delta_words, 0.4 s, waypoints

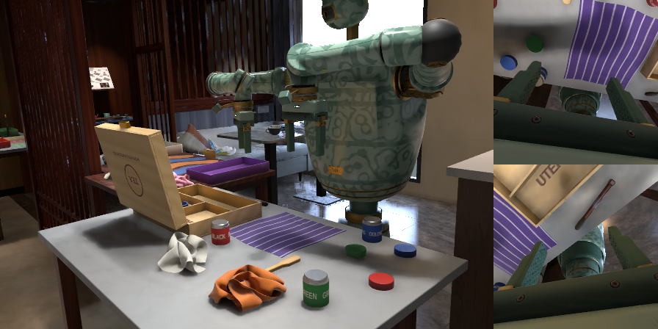R -17 227 1348, 0 100 0, -22 0 98, 83. L 136 181 1011, 0 100 0, -63 0 78, 88. Base. Camera 437, -1 21 98, 100 5 0

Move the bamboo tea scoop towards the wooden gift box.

R down 36 away 15 cw 15 close 12 L left 30 down 41 near 48 tipaway 0 close 10
